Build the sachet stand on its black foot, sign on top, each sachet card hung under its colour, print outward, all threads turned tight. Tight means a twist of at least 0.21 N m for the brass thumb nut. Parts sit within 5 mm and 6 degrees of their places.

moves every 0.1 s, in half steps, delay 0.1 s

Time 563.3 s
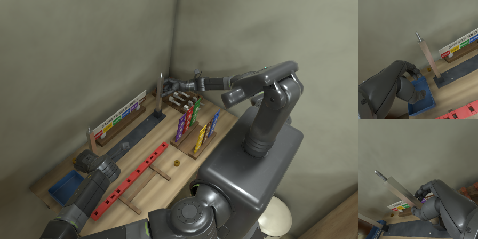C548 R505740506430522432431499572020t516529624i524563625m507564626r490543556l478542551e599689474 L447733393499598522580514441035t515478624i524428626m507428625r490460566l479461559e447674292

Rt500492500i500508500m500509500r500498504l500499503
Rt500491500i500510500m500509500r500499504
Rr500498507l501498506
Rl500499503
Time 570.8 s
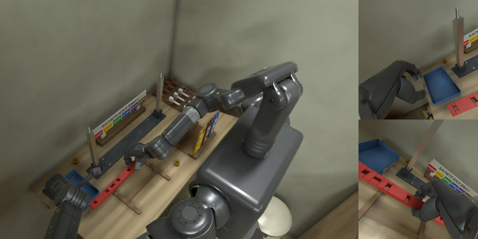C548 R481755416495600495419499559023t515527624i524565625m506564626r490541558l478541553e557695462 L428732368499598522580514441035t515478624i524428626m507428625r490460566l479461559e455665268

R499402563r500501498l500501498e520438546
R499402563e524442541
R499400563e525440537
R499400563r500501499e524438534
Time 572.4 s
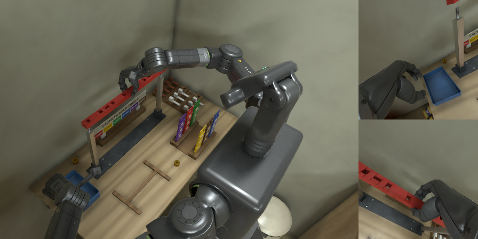C548 R472700462496600494419500559023t515527624i524565625m506564626r490542556l478542551e568662478 L428733368499598522580514441035t515478624i524428626m507428625r490460566l479461559e456665267

hold
hold
hold
hold
R502500501
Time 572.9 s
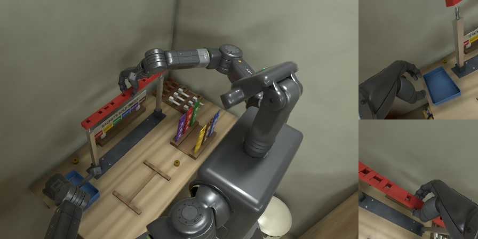C548 R472700462495600495419499559023t515527624i524565625m506564626r490542556l478542551e568662478 L428732368499598522580514441035t515478624i524428626m507428625r490460566l479461559e456665267

R502504501
R503506500
R503508500
R503508500
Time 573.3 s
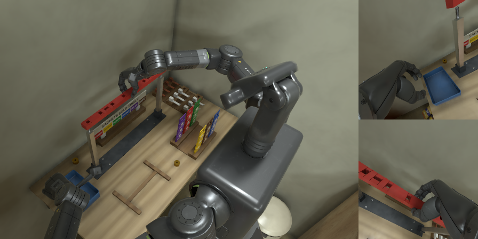C548 R472701462495600495419499559023t515527624i524565625m506564626r490542556l478542551e568663478 L428732368499598522580514441035t515478624i524428626m507428625r490460566l479461559e456665267

R503510500
R503508500
R503508500
R503508500
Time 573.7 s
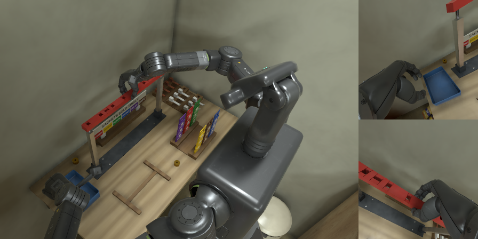C548 R472704462495600495419499559023t515527624i524565625m506564626r490542556l478542551e568664478 L428732368499598522580514441035t515478624i524428626m507428625r490460566l479461559e456665267

R503510500
R503510500
R503508500
R503508500
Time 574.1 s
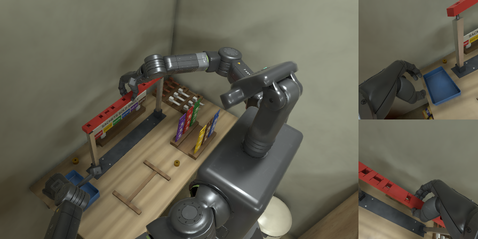C548 R472706462495600495419499559023t515527624i524565625m506564626r490542556l478542551e569666478 L428732368499598522580514441035t515478624i524428626m507428625r490460566l479461559e456665267

R503510500
R503510500
R503510500
R504506501
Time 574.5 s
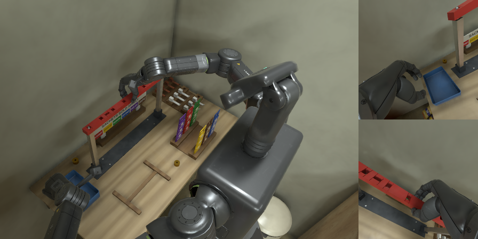C548 R472709462495600495419499559023t515527624i524565625m506564626r490542556l478542551e569667478 L428732368499598522580514441035t515478624i524428626m507428625r490460566l479461559e456665267

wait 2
Rt501522493r499501500
hold
R502500501t500517495i499492497m499491496r500501500
Rt500506499i500497499m500497499r501500500
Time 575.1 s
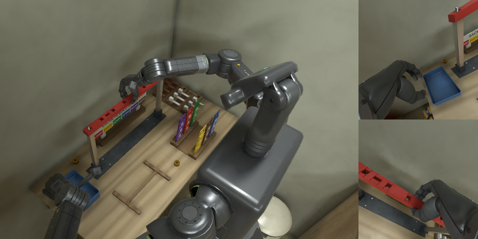C548 R472709462495600495419499559023t515527624i524565625m506564626r490543556l478542551e569667478 L428732368499598522580514441035t515478624i524428626m507428625r490460566l479461559e455665268

R503500500t500499500i500501500m500501500
Rt500499500i500502500m500501500r500499500
Rt500499500i500502500m500502500
Rt500498500i500502500m500502500
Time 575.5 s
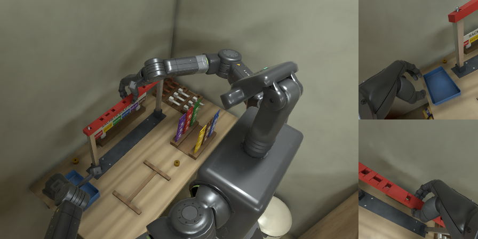C548 R472710462495600495419499559026t515525624i524566625m506566626r490542556l478542551e569667478 L428732368499598522580514441035t515478624i524428626m507428625r490460566l479461559e455665268

Rt500495500i500506500m500507500r500499501l500499501
Rt500493500i500507500m500508500r500500504
Rt500496500m500506500r500499503l501498505
Rr500499507l501499503
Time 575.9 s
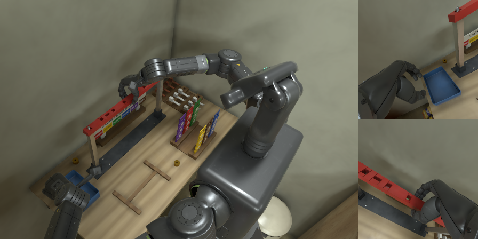C548 R472710462495600495419499559038t514520624i524573625m506573626r490542558l478541552e569667478 L428732368499598522580514441035t515478624i524428626m507428625r490460566l479461559e455665268

R503494500t501501500r500499505l500500504
R503476500l500499504
R503454500r500500502l500499504
R504438498r500500502l501499503e498468503
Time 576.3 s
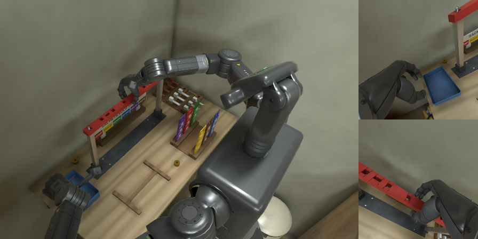C548 R472707462495600495419499559040t515520624i524574625m506574626r490540564l478539557e569665478 L428732368499598522580514441035t515478624i524428626m507428625r490460566l479461559e456665267

R511440493e502468504
R537470475502500504500e524488508
R563508458501500508500e549510512
R576544448500500510500
